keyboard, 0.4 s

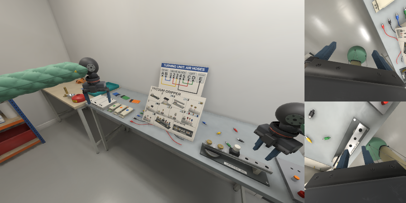R 490 422 280, -1 100 0, 23 0 -97, 38. L -328 311 548, 0 100 0, 99 0 16, 110. Base. Camera 571, 0 50 87, 100 0 0

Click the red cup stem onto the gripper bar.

R> d72 f33 s56 e3
